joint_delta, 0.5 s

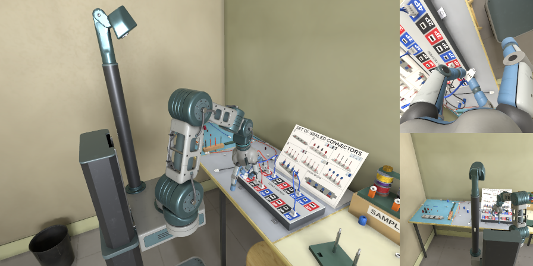R joints 99 -118 8 119 -1 39 -86, 400 -31 164, 24 10 -97, -29 96 3, 13, tips 0 -14 157, 102 0 153, 0 18 157, -103 0 153. Torso joints 592. Base. Camera -129 -678 731, 39 83 -40, 89 -45 -5

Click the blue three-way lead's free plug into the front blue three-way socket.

R244494545405655592800487t500505498i501500499m500492496r499500499 B500500500
